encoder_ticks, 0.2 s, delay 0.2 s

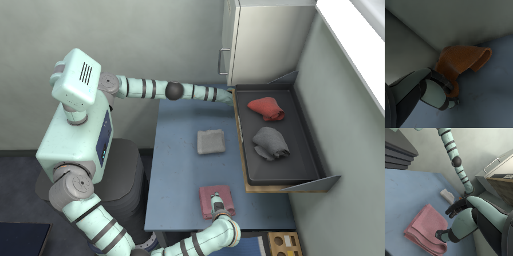R joints 48 46 -18 80 136 -106 -32, 524 -202 125, -1 27 -96, -4 96 27, 40, tips 13 13 104, 18 65 105, 3 66 105. L joints 71 32 -41 24 40 -74 95, 698 424 15, 4 7 -100, -50 -86 -8, 18, tips 13 -24 105, 18 -55 105, 3 -54 105. Torso joints 226. Base. Camera 464 -589 1072, -2 63 -77, 100 0 -2
2598,2566,1845,2959,3597,841,1683,40,13,13,104,18,65,105,3,66,105,2851,2410,1584,2321,2506,1202,3130,18,13,-24,105,18,-55,105,3,-54,105,226,0,0,2048

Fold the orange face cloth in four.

2598,2566,1845,2959,3597,841,1683,40,13,13,104,18,66,105,3,66,105,2844,2414,1586,2340,2507,1189,3139,4,13,-31,105,18,-48,105,3,-46,105,226,0,0,2048
